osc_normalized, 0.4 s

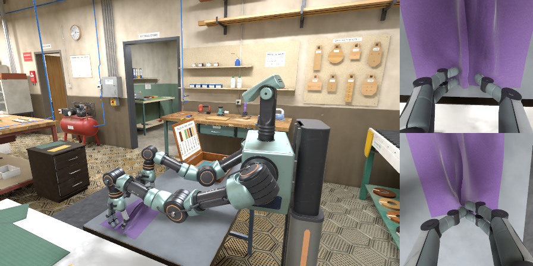R 636 -53 856, 7 14 -99, 98 -20 4, 0, tips 0 -8 144, 12 5 145, -12 5 145. L 665 148 818, 1 -1 -100, -98 20 -1, 29, tips 0 24 145, 12 -22 147, -12 -23 146. Base. Camera 79 882 1458, 26 -93 -24, -96 -27 0

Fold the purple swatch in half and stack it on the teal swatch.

[-0.002, 0.001, 0.002, 0.000, 0.000, 0.000, 1.00, 0.000, 0.000, 0.000, 0.000, 0.000, 0.000, 0.000, 0.000, 0.000, -0.004, 0.005, -0.038, 0.000, 0.000, 0.000, 0.54, 0.000, 0.000, 0.000, 0.000, 0.000, 0.000, 0.000, 0.000, 0.000, 0.000, 0.000, 0.000]
